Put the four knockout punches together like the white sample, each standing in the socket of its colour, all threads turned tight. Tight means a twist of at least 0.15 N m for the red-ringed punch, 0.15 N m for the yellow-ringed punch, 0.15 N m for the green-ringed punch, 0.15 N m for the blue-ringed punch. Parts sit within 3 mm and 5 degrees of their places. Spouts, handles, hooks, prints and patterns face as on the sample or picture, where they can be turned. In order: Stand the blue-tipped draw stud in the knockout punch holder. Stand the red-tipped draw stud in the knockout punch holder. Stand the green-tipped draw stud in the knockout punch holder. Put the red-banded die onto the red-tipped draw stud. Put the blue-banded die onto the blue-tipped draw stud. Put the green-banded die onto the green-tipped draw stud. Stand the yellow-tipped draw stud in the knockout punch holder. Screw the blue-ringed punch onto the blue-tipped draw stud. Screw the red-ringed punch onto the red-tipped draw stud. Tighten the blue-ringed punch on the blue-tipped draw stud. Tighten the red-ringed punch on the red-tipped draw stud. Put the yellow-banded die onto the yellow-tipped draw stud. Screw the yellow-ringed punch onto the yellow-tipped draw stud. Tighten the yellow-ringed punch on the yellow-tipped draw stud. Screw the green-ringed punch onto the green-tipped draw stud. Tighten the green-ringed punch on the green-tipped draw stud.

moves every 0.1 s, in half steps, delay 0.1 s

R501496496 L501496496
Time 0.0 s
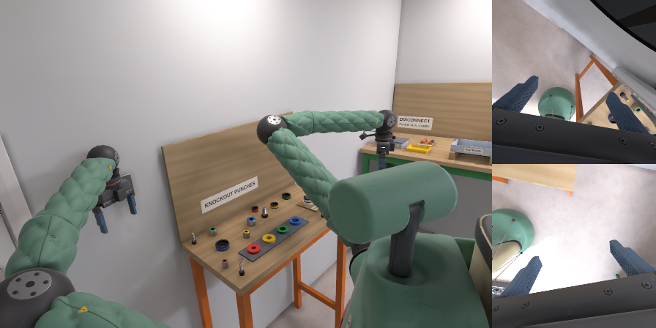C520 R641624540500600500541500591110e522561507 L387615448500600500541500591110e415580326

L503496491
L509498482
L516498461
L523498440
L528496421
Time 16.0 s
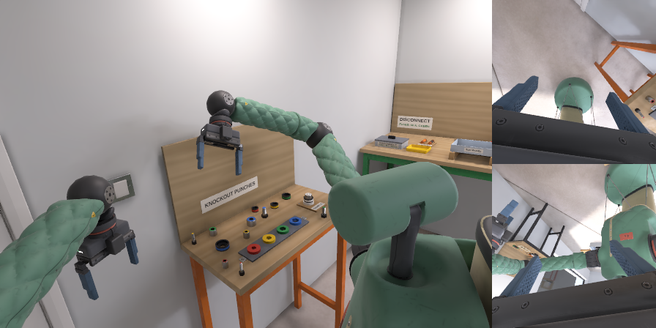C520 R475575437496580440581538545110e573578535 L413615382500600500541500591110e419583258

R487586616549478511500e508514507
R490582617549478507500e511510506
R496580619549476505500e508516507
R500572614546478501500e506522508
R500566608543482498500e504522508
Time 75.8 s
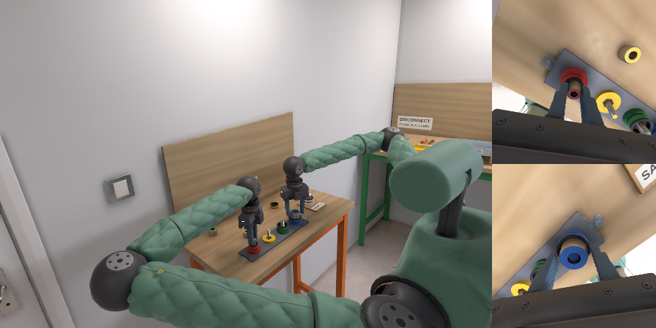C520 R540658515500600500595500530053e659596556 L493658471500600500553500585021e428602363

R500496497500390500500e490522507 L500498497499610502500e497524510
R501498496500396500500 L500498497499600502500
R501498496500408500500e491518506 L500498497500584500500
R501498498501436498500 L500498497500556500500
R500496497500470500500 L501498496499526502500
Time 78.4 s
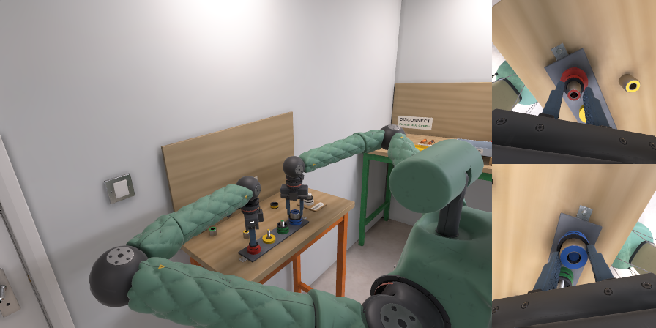C520 R540658515500600500593500463043e659592555 L493659471500600500482500598031e429597363

R501498498500610500500e492480494 L501498498500390500500e506482505
R501498498500610500500 L501498498500390500500
R501498498500610500500e490478493 L502496497500390500500e508478503
R501498498501610498500 L501496498502392501500
R501498498501610498500e488478493 L501498498502390501500e508478506
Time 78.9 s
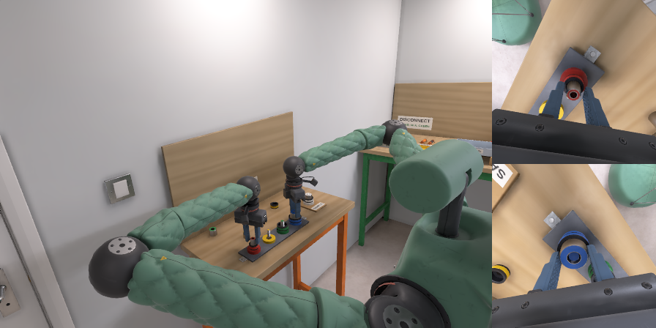C520 R540658515500600499514499401043e659585552 L493658471500600500406501534031e431590362

R501498498500610500500 L501498498500390500500
R501498498500608500500e489476492 L501496498500390500500e510478507
R501498498500608500500 L501496498500392500500
R501498498500612500500e487472488 L501496498500390500500e512474507
R501498498500610500500 L500498497500390500500
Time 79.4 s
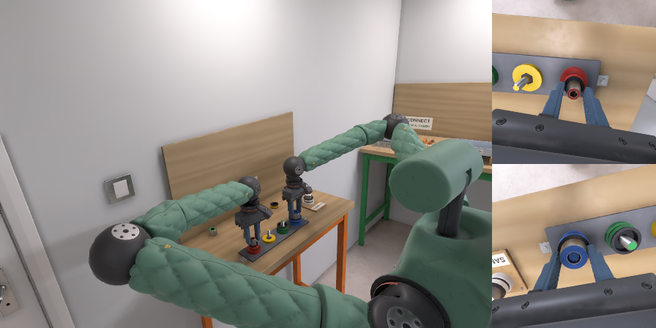C520 R540659515500600500422499438043e659578550 L493658471500600500424500436031e433583362

R501498498500612500500 L500496497500388500500e514470505
R500498497500608500500 L501496498500390500500
R500498497500604500500e482470487 L501496498500396500500
R501498498500594500500 L501498498500408500500
R501498498500566500500 L500498497500436500500
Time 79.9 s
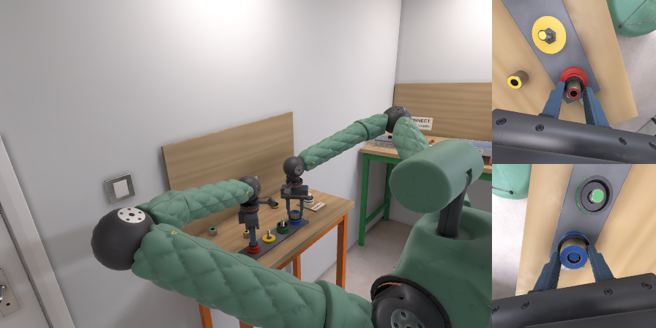C520 R540659515500600500406500535043e658569545 L493658471500600500516500401031e437574362

R501498498500530500500 L501498498500470500500
hold
hold
hold
R500498497500500500510 L501498498500500500469
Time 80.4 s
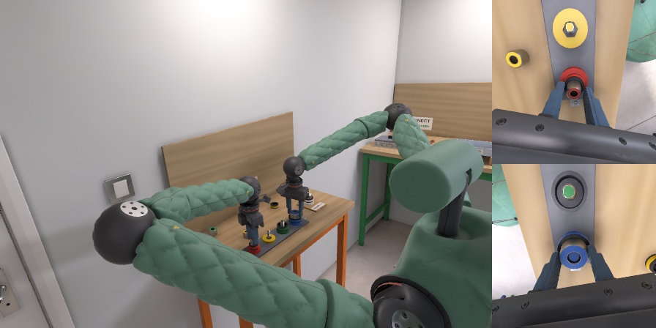C520 R540659515500600500421500562043e658567544 L493658471500600500544500410031e438572362

hold
hold
hold
R501496498500480500500 L500498497500520500500
R501496498500446500500e494518511 L500498497500556500500e491518508
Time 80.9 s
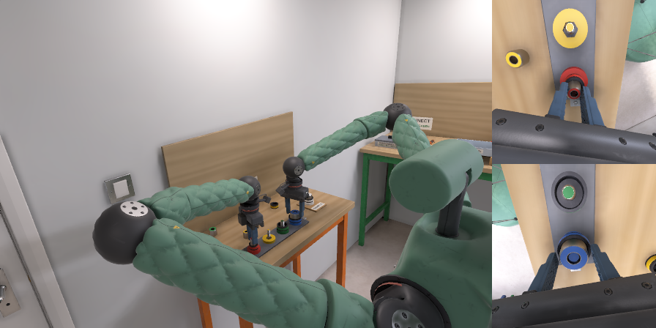C520 R540659515500600500420500560053e657567544 L493658471500600500543500409021e438572362

R501498498500418500500 L501498498500584500500
R500496497500402500500 L501498498502600501500
R501498498500394500500e496538519 L501498498500606500500e482540507
R502496497500392500500 L500498497500608500500
R502496497500390500500e495536516 L501498498500610500500e484538508
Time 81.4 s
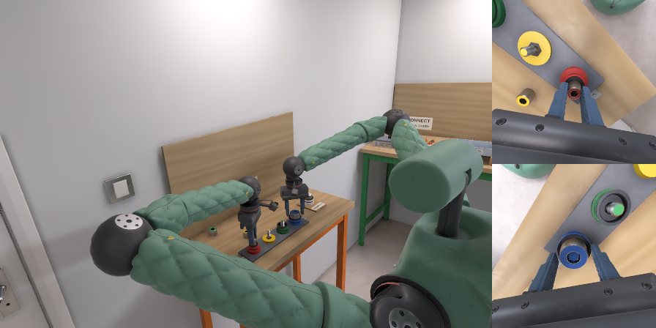C520 R540659515500600500402500480053e658574548 L493658471500600500459500409021e435578362

R500498497499390502500 L502498497500610500500
R500498497500388500500e494534515 L501498496500612500500e487534508
R501498498500392500500 L500498497501608498500
R501496498500392500500e493528512 L500498497500608500500e488534509
R501498498500392500500 L500498497500610500500
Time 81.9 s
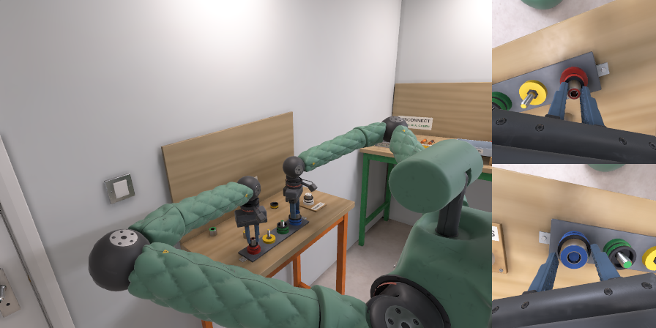C520 R540659515500600500468500405053e659582551 L493658471500600500401500489021e432587362

R500496497499388502500e492528511 L501498498500612500500e492530511
R500500497500388500500 L500498497500612500500
R500498497502390501500e490528510 L500498497499610502500
R501498496500390500500 L500498497500608500500e494528511
R501496498500390500500 L501498498500610500500
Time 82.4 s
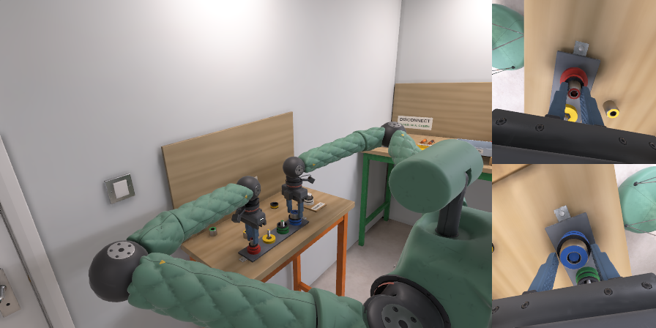C520 R540659515500600500567500426053e659589554 L493659471500600500442500581021e430594363

R501498498500392500500e493528510 L501498498500610500500e494528511
R501498498500390500500 L501498498500610500500
R501496498500392500500e490524507 L501498496500608500500e494528508
R501498498500390500500 L501498496500612500500
R500496497500388500500e490524507 L500498497500612500500e496526509
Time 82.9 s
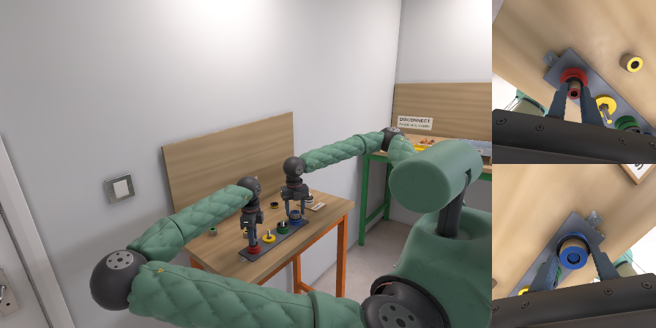C520 R540659515500600500598500519053e659595556 L493659471500600500540500592021e428600363

R500498497500388500500 L500498497498610499500
R500496497500388500500e490522507 L500496497499610502500e496526512
R501498496500394500500 L500498497499606502500
R501496496500406500500e489518504 L501498496500596500500e497520510
R501500498501432498500 L500498497500572500500
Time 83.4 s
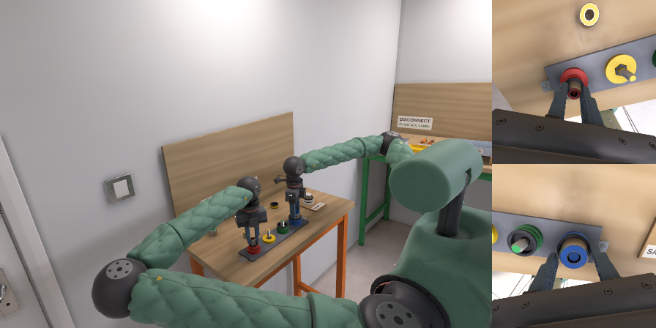C520 R540658515500600500535500594053e659600557 L493659471500600500599500514021e427606364

R501498498500470500500 L500496497499532502500
R500496497
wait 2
L500496497500500500500
hold
R498498496
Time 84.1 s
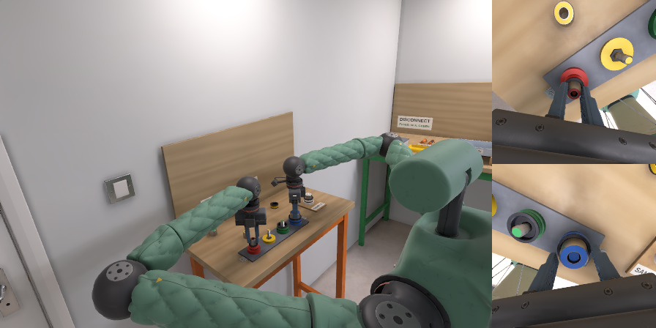C520 R540659515500600500514500599053e659602557 L493659471500600500600500491021e427608365

hold
hold
hold
R500496497502500501460 L500496497500500500510
R500496497502500501460
R502498497500500500460
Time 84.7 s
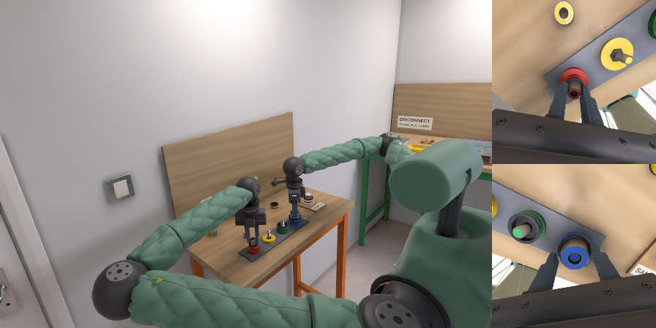C520 R540659515500600500514500599049e658602558 L493659471501600500600499491021e427608364

R501498496500500500490
R501498496500518500490 L502498497500480503500
R501498496500552500490e491494498 L502498497502446501500
R501498496498582499500 L501498498500418500500e502492504
R501498496498602499500 L500496497500400500500
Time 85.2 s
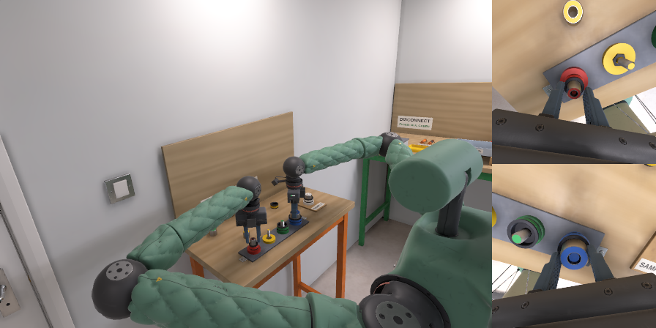C520 R540659515499600501531500595043e658601557 L493659471500600500600500510031e427607364

R501498496498610499500e491486498 L501496498500392500500e505482504
R501498496500612500500 L501498498500388500500
R502498494500610500500e492484497 L500496497500390500500e505484504
R502498494498612499500 L500498497500388500500
R499498494497610500500e491484496 L500498497500390500500e504484501
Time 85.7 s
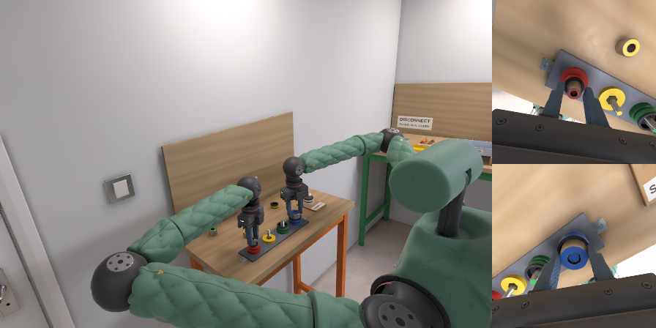C520 R540659515500600501597500525043e659595556 L493659471500600499545501589031e428601364

R499498494499612502500 L501498498502390501500
R499498494500610500500e491484496 L501496498502392501500e505482504
R499498494500612500500 L500496497501390498500
R499498494499612502500e492482494 L500498497500390500500e505482504
R499498494499612502500 L500498497500388500500
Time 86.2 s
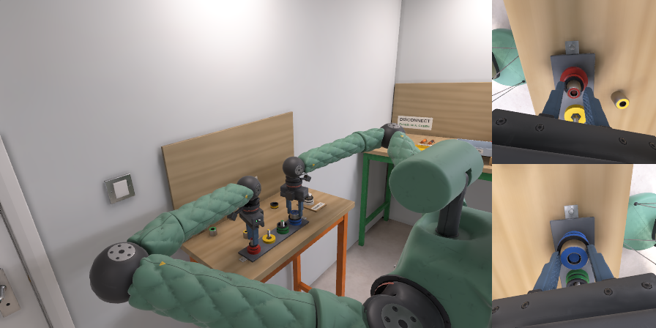C520 R540659515501600501571500430043e658590554 L493659471500600500446500584031e429595363

R501498496497610500500e492480494 L501496498500390500500e506478505
R499498494497610500500 L500498497500392500500
R499498494500612500500e488480493 L501496498502392501500e508478506
R499498494500612500500e489478492 L502498497502390501500
R499498494497610500500 L500496497500392500500
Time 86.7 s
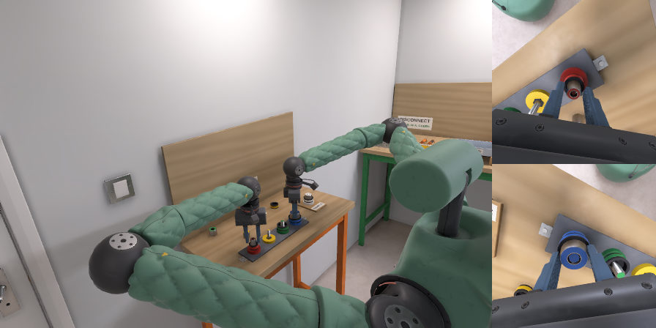C520 R540659515500600501473501404043e659583552 L493659471500600500400500494031e432588362

R499498494497612500500e489478492 L500498497500390500500e510476507
R498498496497610500500 L500498497500390500500
R498498496499610502500e488474489 L500496497500390500500e512474507
R498498496499612502500 L500498497500388500500
R498498496499612502500e487472488 L500496497500390500500e514472508
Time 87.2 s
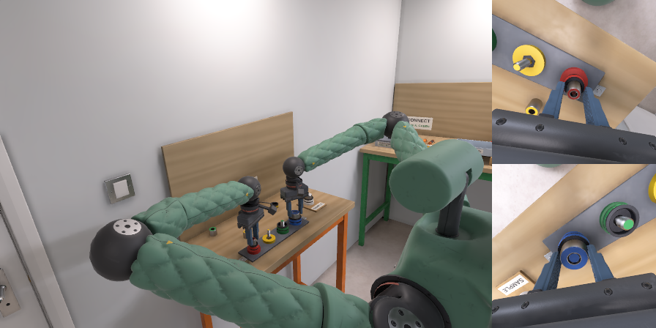C520 R540659515500600500404500474043e658575548 L493659471500600500454500411031e435580362

R500498497499604502500 L500498497500398500500
R500498497500596500500 L501496498500404500500
R500498497500568500500e486482492 L501498498500432500500
R500496497500532500500 L501496498500468500500
L500498497
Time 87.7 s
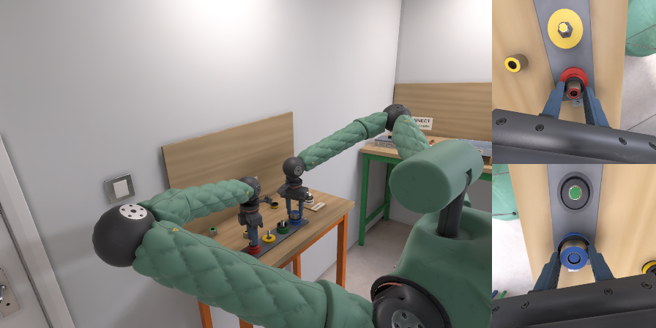C520 R540659514500600500419500558043e657567544 L493659471500600500541500409031e438573362

hold
hold
R500496497499500502510 L502498497502500501469
hold
hold
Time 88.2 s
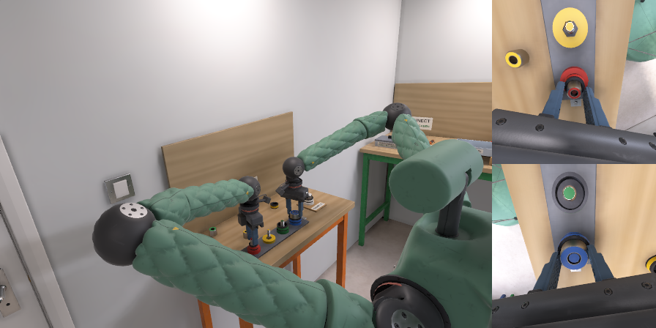C520 R540659515500600500421500561043e657567544 L493659471500600500544500410031e438572362

hold
hold
hold
R501498498500480500500 L501498498500520500500
R501498498500446500500 L501498498500554500500e492520511
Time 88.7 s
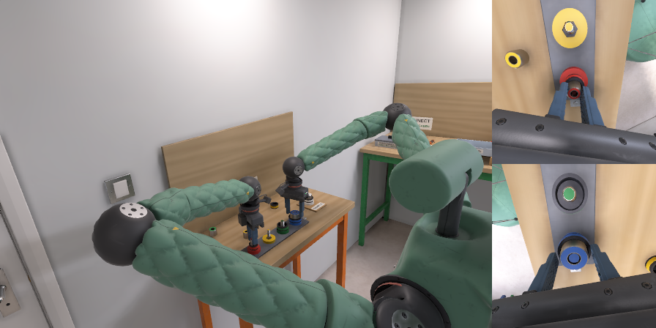C520 R540659514500600500421500561053e657567544 L493659471500600500544500410021e438572362

R501498498502418501500 L501498498500582500500
R501498498502400501500e494534518 L501498498500600500500
R502498497500394500500 L501498498500608500500
R500496497500392500500e494536518 L501498498500610500500e487536508
R501498498500388500500 L501498498500612500500
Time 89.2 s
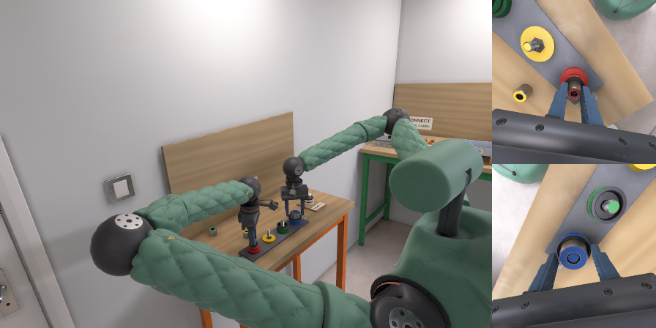C520 R540659514500600500401500490053e658574548 L493659471500600500469500405021e435579362

R501498498500390500500e491534516 L501498498500610500500e487536508
R501498498500390500500 L500498497500610500500
R500496497500392500500e492532514 L501498496500608500500e490534507
R500498497500390500500 L501498496500610500500
R502498497500392500500e493530512 L500498497500610500500e490532510
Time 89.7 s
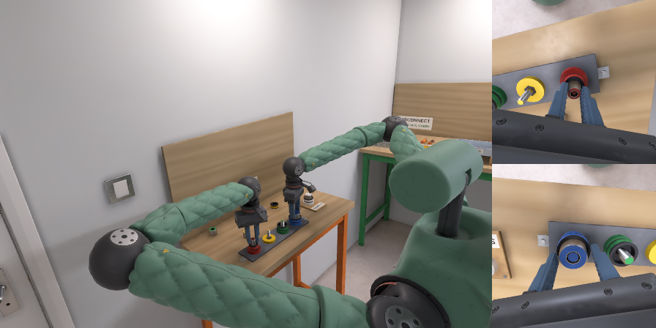C520 R540659515500600500460500408053e659582551 L493659471500600500402500480021e432587362

R501496496500390500500 L500498497498610499500
R500496497500390500500e492528511 L500498497500610500500e492530511
R500498497500390500500 L500498497500610500500
R501498498500388500500e493528510 L500498497499612502500e493528512
R501498498500388500500 L500498497499612502500
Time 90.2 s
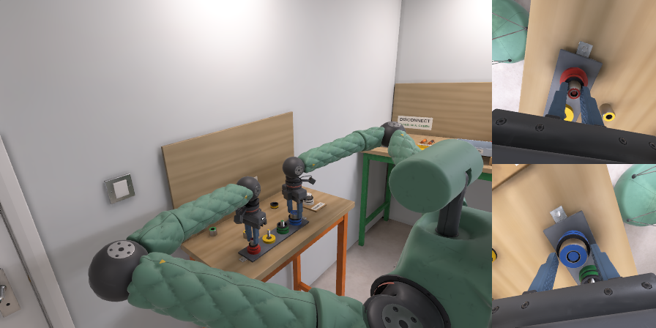C520 R540659514500600500558500419053e658589554 L493659471500600500433500574021e429595363

R500498497500390500500e491526508 L501498498500610500500e494526511
R500498497500390500500 L500498497500610500500
R501496498500388500500e494524508 L501496496500612500500
R501498498500390500500 L501498496500610500500
R500498497500390500500e490522507 L500498497500610500500e497524510
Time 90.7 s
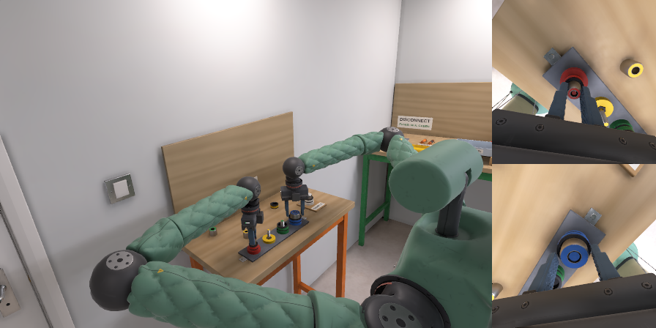C520 R540659515500600500599500510053e659595556 L493659471500600500531500595021e428601363

R500498497500392500500 L500498497497610500500
R501496498500390500500e491522506 L500496497499612502500e498522513
R501498498500396500500 L501496496500604500500
R500496497500404500500 L501496496500596500500e498520509
R501498496501430498500 L500498497499570502500
